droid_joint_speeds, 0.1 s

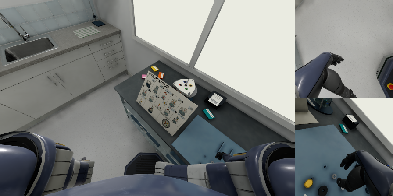R joints 86 -24 12 112 41 -78 -76, 145 -405 879, 0 0 -100, 89 -45 0, 32, tips 15 24 124, 24 70 126, 6 70 125, -10 40 66, -22 39 60. L joints 96 17 0 22 -7 -34 -33, 29 468 594, -38 -44 -81, -38 -73 57, 96, tips 15 12 123, 21 -106 124, 4 -106 125, -13 -107 122, -28 -104 102. Torso joints 720. Base. Camera 102 4 1571, 57 2 -82, 4 -100 0

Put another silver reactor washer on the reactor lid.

[-0.05, 0.05, 0.01, -0.33, 0.01, 0.20, -0.17, 0.67, 0.000, 0.000, 0.000, 0.000, 0.000, 0.000, 0.000, 0.000, 0.000, 0.000, 0.000, 0.000, 0.000, 0.000, 0.000, 0.00, 0.00, 0.00, 0.01, 0.00, -0.01, -0.01, 0.00, 0.000, 0.000, 0.000, 0.000, 0.000, 0.000, 0.000, 0.000, 0.000, 0.000, 0.000, 0.000, 0.000, 0.000, 0.000, -0.001, 0.000, 0.000, 0.00]
